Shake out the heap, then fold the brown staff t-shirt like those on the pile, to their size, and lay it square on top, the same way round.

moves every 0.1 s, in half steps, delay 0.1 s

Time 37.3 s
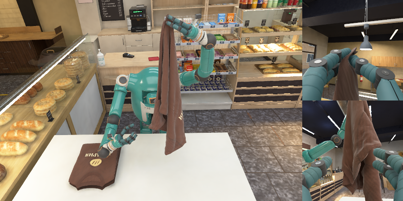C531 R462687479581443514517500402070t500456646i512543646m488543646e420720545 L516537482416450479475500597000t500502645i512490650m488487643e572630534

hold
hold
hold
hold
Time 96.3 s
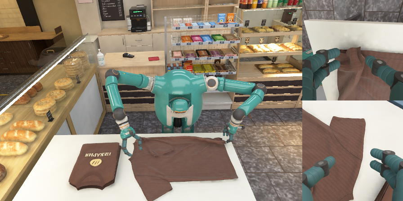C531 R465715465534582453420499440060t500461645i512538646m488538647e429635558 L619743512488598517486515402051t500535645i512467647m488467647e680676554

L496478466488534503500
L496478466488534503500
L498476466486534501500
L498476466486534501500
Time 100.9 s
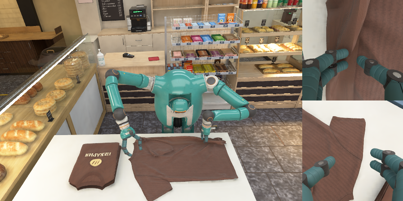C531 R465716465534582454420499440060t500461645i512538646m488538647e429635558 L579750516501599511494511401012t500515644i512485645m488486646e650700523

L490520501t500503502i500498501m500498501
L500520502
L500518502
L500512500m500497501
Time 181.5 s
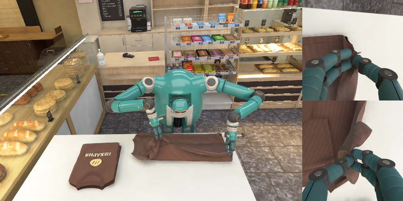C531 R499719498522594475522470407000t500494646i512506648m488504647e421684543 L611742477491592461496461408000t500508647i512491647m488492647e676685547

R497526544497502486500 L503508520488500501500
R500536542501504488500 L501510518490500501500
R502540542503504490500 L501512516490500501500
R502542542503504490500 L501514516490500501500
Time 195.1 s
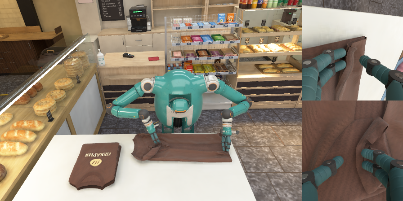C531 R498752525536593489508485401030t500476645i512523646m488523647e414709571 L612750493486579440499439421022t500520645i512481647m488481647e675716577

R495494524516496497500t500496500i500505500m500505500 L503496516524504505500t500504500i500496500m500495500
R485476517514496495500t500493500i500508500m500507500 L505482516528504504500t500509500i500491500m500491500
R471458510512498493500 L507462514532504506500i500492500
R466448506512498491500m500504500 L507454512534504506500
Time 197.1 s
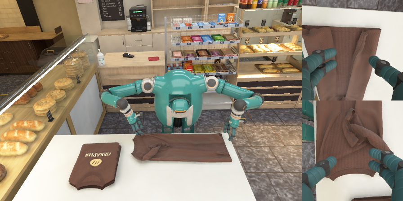C531 R471718515542591498494500400055t500464645i512535647m488535647e406682576 L613722497485599501495500400055t500537645i512465647m488465647e674689544

hold
hold
R501512490492490502500t500505500i500495500m500495500
R503522482482480505500
R503526478478476507500t500505500i500495500m500495500
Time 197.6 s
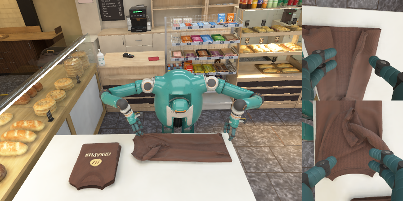C531 R471719513541591496499496400051t500466645i512533647m488533647e407684575 L613722497485599501495500400055t500537645i512465647m488465647e674689544

R503526478478476507500t500505500i500495500m500495500
R505526476478476507500i500497500m500497500
R503526478478476507500t500513497i500490498m500490498
R503526478478476507500t500505499i500496499m500496499
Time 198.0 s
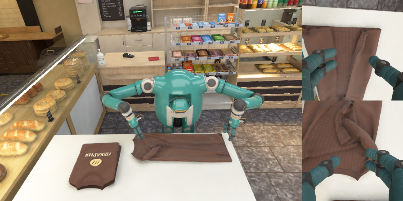C531 R472725508538592488518480404040t500471645i512528647m488528647e408689574 L613722497485599501495500400055t500537645i512465647m488465647e674689544

R503526478478478507500t500498500i500500501m500500501
R503526478478478507500t500494502i500503501m500503501
R503526478478476507500
R503526478478476507500
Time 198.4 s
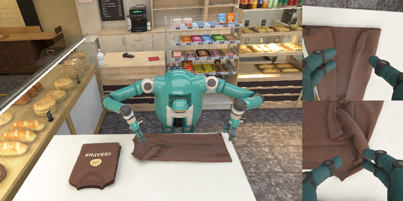C531 R473731503536591480536467413037t500473645i512526647m488526647e408693573 L613722497485599501495500400055t500537645i512465647m488465647e674689544

R503526478478476507500
R503526478478476507500
R503528478478478507500
R503528478478478507500
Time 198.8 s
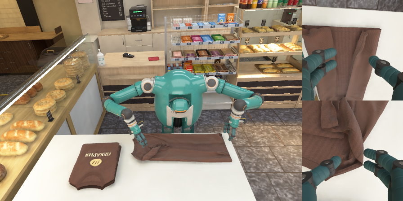C531 R473736498536589472553456427038t500471646i512527647m488527647e410698574 L613722497485599501495500400055t500537645i512465647m488465647e674689544

R501524480480478507500
R501514488486486505500
hold
R500500500
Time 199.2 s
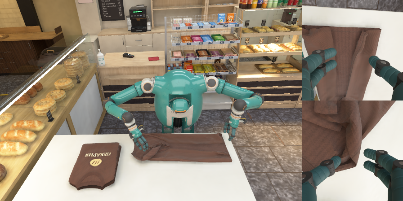C531 R474740494536587466563450440038t500471646i512527647m488527647e410700574 L613722497485599501495500400055t500537645i512465647m488465647e674689544

hold
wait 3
R500498500
hold
hold
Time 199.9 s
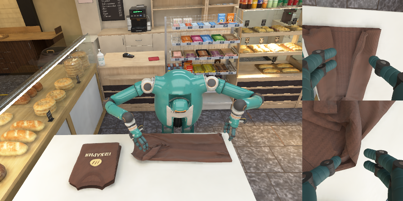C531 R474740494536587466563450440038t500471646i512527647m488527647e410700574 L613722497485599501495500400055t500537645i512465647m488465647e674689544

hold
R506514498t500503499i500498500m500498500
R510528493t500511497i500492498m500492498
R511534489t500504499i500497499m500497499
R511534489t500511497i500492498m500492498
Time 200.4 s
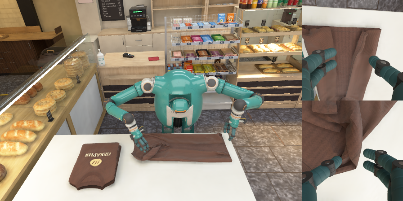C531 R475744493536587466563451440028t500478644i512523646m488522646e411703573 L613722497485599501495500400055t500537645i512465647m488465647e674689544

R511534489t500497501i500502501m500502501
R510532491
R506520494t500494502
hold
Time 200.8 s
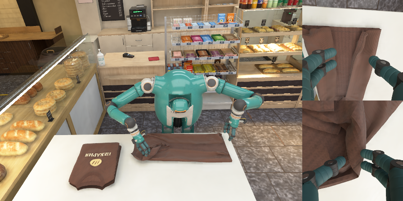C531 R477751491536587466563450440029t500477645i512523646m488523646e414707572 L613722497485599501495500400055t500537645i512465647m488465647e674689544

hold
Rt500503500i500496500m500496500
Rt500504500
Rt500504500i500496500m500495500
Rt500504500i500496500m500496500
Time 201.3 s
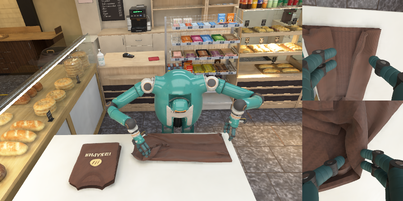C531 R477751491536587466563450440022t500480645i512519646m488519646e414707572 L613722497485599501495500400055t500537645i512465647m488465647e674689544

Rt500504500i500496500m500496500
Rt500504500i500496500m500495500
Rt500504500i500496500
Rt500504500i500496500m500495500
Rt500504500i500496500m500495500
Rt500504500i500495500m500495500
Rt500504500i500495500m500495500
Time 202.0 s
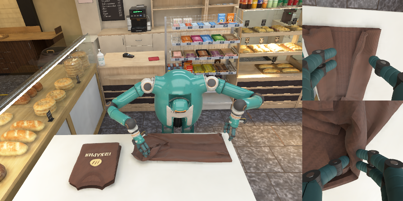C531 R477751491536587466563450440008t500487645i512513646m488511647e414707572 L613722497485599501495500400055t500537645i512465647m488465647e674689544

Rt500504500i500495500m500495500
Rt500504500i500495500m500495500
Rt500504500i500495500m500495500
Rt500505500i500495500m500495500
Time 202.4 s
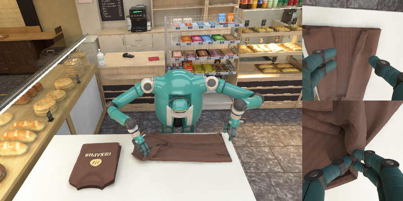C531 R477751491536587466563450440000t500491646i512506647m488506647e414707572 L613722497485599501495500400055t500537645i512465647m488465647e674689544

Rt500505500i500494500m500494500
Rt500506499i500494499
Rt500512494i500490495m500489495
Rt500524487i500481490m500480489
Rt500531480i500475486m500474485
Rm500474485
hold
Ri500478487
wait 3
R490494503506498500500
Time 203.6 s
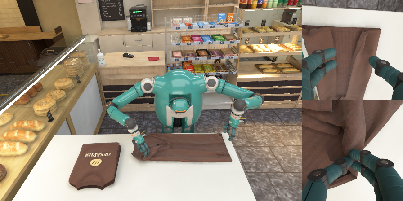C531 R477751491536587466563450440000t500493646i512503647m488505648e414707572 L613722497485599501495500400055t500537645i512465647m488465647e674689544

R480486507510498499500
R476484507510498499500
R478486507510498499500
R476484507510498499500
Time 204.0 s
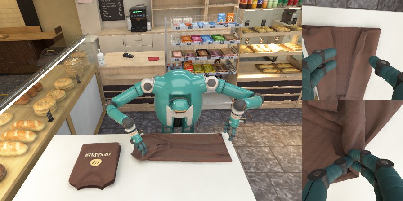C531 R473748493537589473564455438000t500493646i512503647m488505648e412703571 L613722497485599501495500400055t500537645i512465647m488465647e674689544

R476484507510498499500
R476494509510498501500
R477504511508498504500
R475508513506498504500
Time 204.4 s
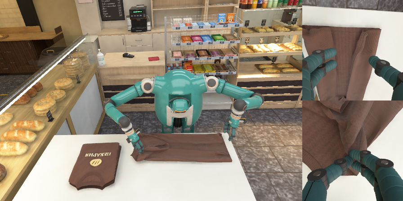C531 R468747495536591480565460436000t500493646i512502647m488505648e411700572 L613722497485599501495500400055t500537645i512465647m488465647e674689544

R475508513506500504500
R473508512506500506500
R477506511506500504500
R486504507504500502500
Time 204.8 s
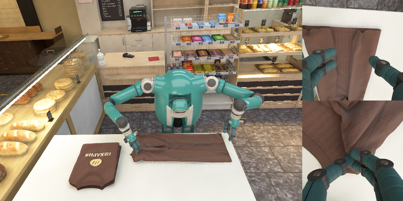C531 R462748498534593484566465434000t500493646i512503647m488505648e410698574 L613722497485599501495500400055t500537645i512465647m488465647e674689544

R494502502
hold
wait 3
E497500
E481499
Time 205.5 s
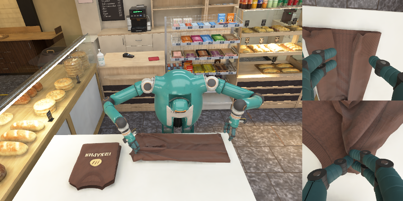C531 R461749498533593484566465434000t500493646i512503647m488505648e410698574 L613722497485599501495500400055t500537645i512465647m488465647e674689544

E452498
E419496
E397494
E393494
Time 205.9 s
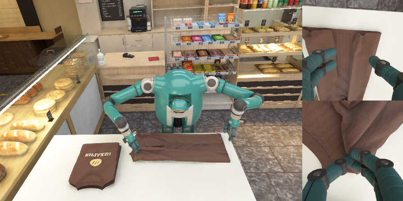C531 R461749498533593484566465434000t500493646i512503647m488505648e410698574 L613722497485599501495500400055t500537645i512465647m488465647e674689544

E410495
E443497
hold
hold
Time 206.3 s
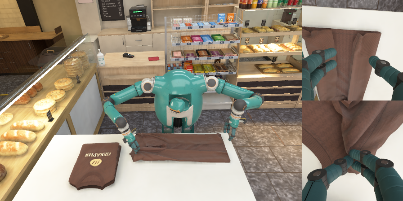C531 R461749498533593484566465434000t500493646i512503647m488505648e410698574 L613722497485599501495500400055t500537645i512465647m488465647e674689544

hold
hold
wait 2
R501508502501500504500
R502518503501500507500
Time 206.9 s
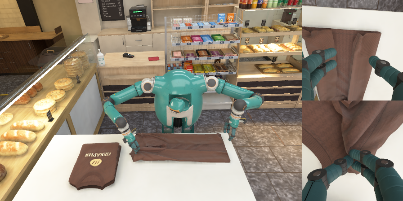C531 R461749498533593484567465434000t500493646i512503647m488505648e410698574 L613722497485599501495500400055t500537645i512465647m488465647e674689544

R504522505500500510500
R504520505500500510500
hold
hold
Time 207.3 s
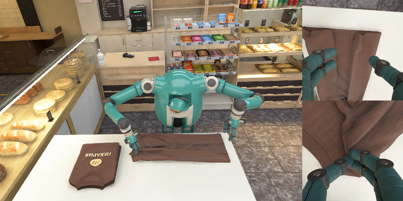C531 R462753499527595485569470434000t500493646i512503647m488505648e410699573 L613722497485599501495500400055t500537645i512465647m488465647e674689544

R500500500
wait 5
Rt500527484i500480489m500477487
Rt500512492i500494495m500491493
Rt500493498i500512499m500509498
Rt500484500i500519500m500517499
Rt500482501i500520501m500518500
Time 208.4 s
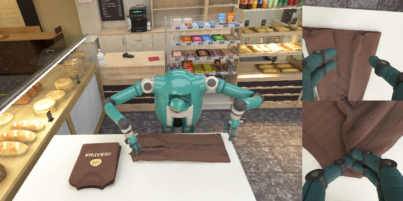C531 R462753499527595485569470434007t500487644i512511646m488511646e410699573 L613722497485599501495500400055t500537645i512465647m488465647e674689544

Rt500488501i500512501m500512501
Rt500496500i500504500m500504500
hold
Rt500501500
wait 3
R496482505t500496500i500503500m500503500
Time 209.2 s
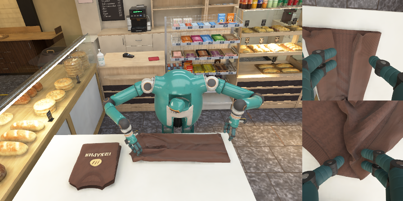C531 R462753499527595485569470434028t500477645i512522646m488522647e410699573 L613722497485599501495500400055t500537645i512465647m488465647e674689544

R492464509
R490454510t500497500m500503500
R495458509502504499500
R513468510506514498500
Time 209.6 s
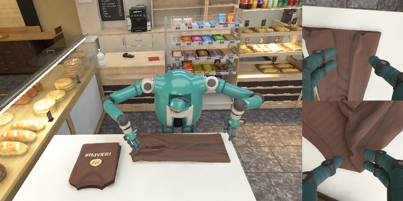C531 R460745501527595485568470433035t500473645i512525647m488525647e408694575 L613722497485599501495500400055t500537645i512465647m488465647e674689544

R533480513512524499500
R544484514514530499500
R545484513513532497500
R545484513513532497500
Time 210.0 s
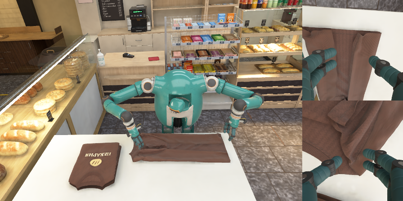C531 R469741504525596488552476418035t500473645i512525647m488525647e410694570 L613722497485599501495500400055t500537645i512465647m488465647e674689544

R547486515513530497500
R547486514513530497500
R545486513514532499500
R544486514514532499500
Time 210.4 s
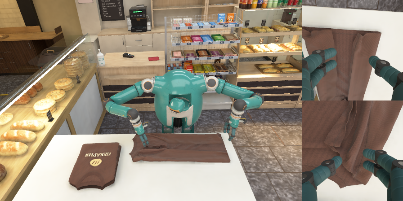C531 R478738507523597492531485406035t500473645i512525647m488525647e413696563 L613722497485599501495500400055t500537645i512465647m488465647e674689544

R544484514513532497500
R544484514513530497500
R545486513513530497500
R545486513515532496500
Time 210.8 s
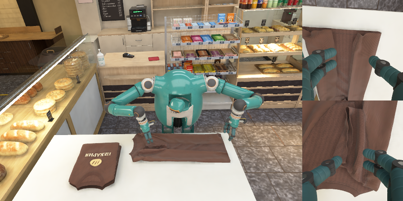C531 R488734510523597496508494401035t500473645i512525647m488525647e417698555 L613722497485599501495500400055t500537645i512465647m488465647e674689544

R543486513513530497500
R526492510509518498500
hold
R500500500
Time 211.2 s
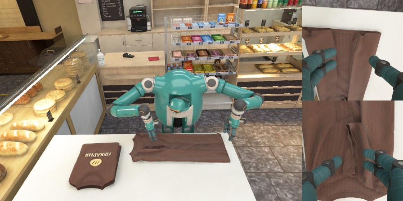C531 R494732512524597499494500400035t500473645i512525647m488525647e420699551 L613722497485599501495500400055t500537645i512465647m488465647e674689544

hold
hold
hold
R496526498507500502500t500502500i500498500m500498500
R492554493515498503500t500508498i500494499m500494499
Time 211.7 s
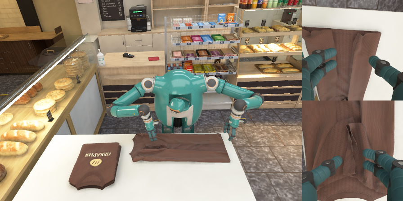C531 R493734512523597501494502400034t500474645i512525647m488525647e420700551 L613722497485599501495500400055t500537645i512465647m488465647e674689544

R491566492518498504500t500503499i500498499m500497499
R492562493517498502500t500499500i500501500m500500501
R496550498510498503500t500497501i500502501m500502501
R501538502
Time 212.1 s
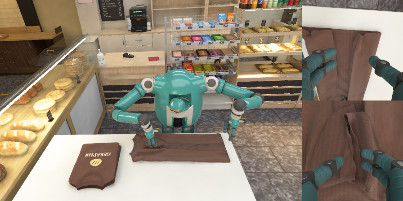C531 R492747511522597513495514401030t500476645i512523646m488523647e423705550 L613722497485599501495500400055t500537645i512465647m488465647e674689544

R502534503
R502532503500500500500
R501518502
R500506500
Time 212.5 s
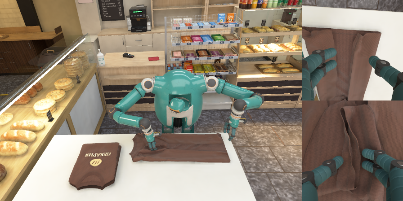C531 R492753512521597513496514401031t500475645i512524647m488523647e424708551 L613722497485599501495500400055t500537645i512465647m488465647e674689544

hold
R500500500t500504500i500495500m500495500
Rm500494500
Rt500505500i500494500m500494500
Rt500504500i500494499m500494499
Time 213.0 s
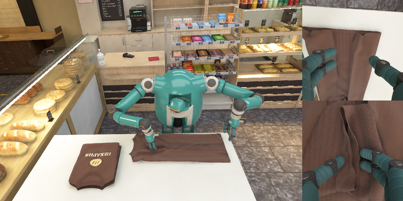C531 R492753511521597513495514401023t500479645i512519647m488519647e424708551 L613722497485599501495500400055t500537645i512465647m488465647e674689544

Rt500504501i500494500m500494500
Rt500504500i500495500m500494500
Rt500505500i500495500m500495500
Rt500506500i500495500m500494500
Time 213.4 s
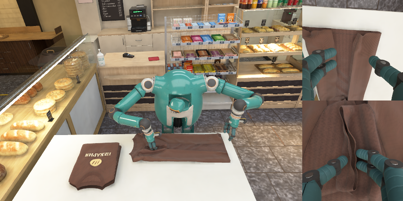C531 R492753511521597513496514401011t500484646i512513647m488512647e424708551 L613722497485599501495500400055t500537645i512465647m488465647e674689544

Rt500505500i500495500m500494500
Rt500505500i500495500m500494500
Rt500505500i500495500m500494500
Rt500505500i500495500m500494500
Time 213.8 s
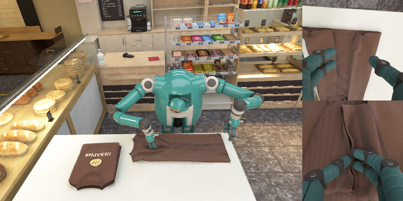C531 R492753511521597513496514401000t500490646i512507647m488506647e424708551 L613722497485599501495500400055t500537645i512465647m488465647e674689544

Rt500506500i500494500m500494500
Rt500507499i500494499
Rt500508497i500494498m500492497
Rt500519490i500486493m500483491
Rt500528483i500478488m500476486
Rt500531480i500476486m500474484
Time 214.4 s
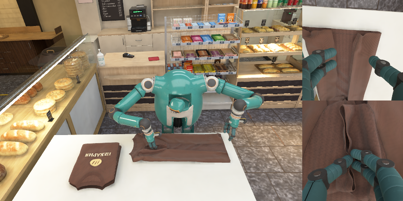C531 R492753511521597513495514401000t500493647i512504647m488504648e424708551 L613722497485599501495500400055t500537645i512465647m488465647e674689544

Rm500474485
hold
Rt500529481
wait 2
R502486509498506494500
R505472516494512489500
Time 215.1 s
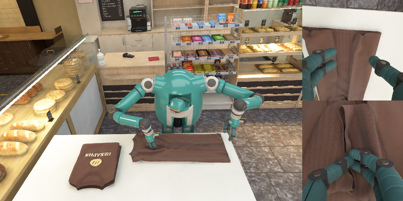C531 R493752512523597512494513401000t500494646i512503647m488503648e423708552 L613722497485599501495500400055t500537645i512465647m488465647e674689544

R506466521493512488500
R506470524493512488500
R507484525494514489500
R509500528497516492500e489510534
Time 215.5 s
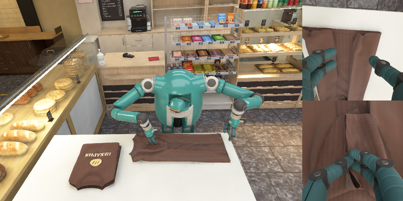C531 R494746517532595504485509402000t500494646i512503647m488503648e418706559 L613722497485599501495500400055t500537645i512465647m488465647e674689544

R509508528496516495500
R512508529496516495500
R510508530495516494500
R509508528495516494500
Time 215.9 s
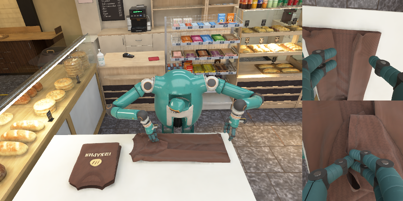C531 R497748523536593497474507404000t500494646i512503647m488503648e416709567 L613722497485599501495500400055t500537645i512465647m488465647e674689544

R507512522498512497500
R504518515499508498500
R503520510499508498500
R503518510497508500500
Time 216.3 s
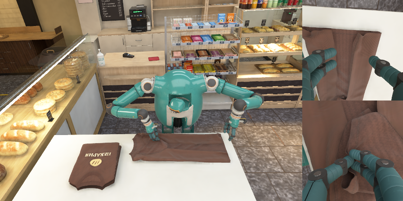C531 R498751527537593492466506406000t500494646i512503647m488503648e415711572 L613722497485599501495500400055t500537645i512465647m488465647e674689544

R502512506
hold
hold
hold
hold
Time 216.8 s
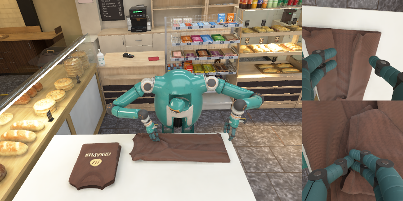C531 R498753527537593491464505407000t500494646i512503647m488503648e415712573 L613722497485599501495500400055t500537645i512465647m488465647e674689544

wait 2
Rt500525484i500481489m500479487
Rt500510492i500496495m500494494
Rt500492498i500512499m500511498
Rt500485500i500517500m500517499
Rt500483502i500518502m500518501
Rt500489501i500510501m500511501
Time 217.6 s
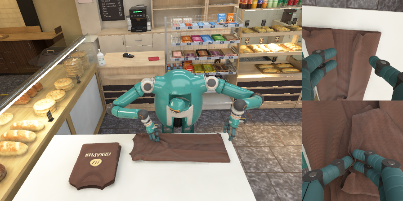C531 R498753527537593491464505407013t500484644i512514646m488514646e415712573 L613722497485599501495500400055t500537645i512465647m488465647e674689544

Rt500496501m500504501
hold
Rt500501500i500499500m500499500
hold
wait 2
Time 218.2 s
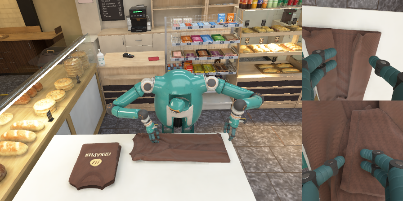C531 R498753527537593491464505407025t500478645i512520646m488521647e415712573 L613722497485599501495500400055t500537645i512465647m488465647e674689544

R502494509507498499500t500498500i500503500m500502500
R502488516514498499500
R503486518517498499500
R504484515514496499500t500496500i500504500m500504500
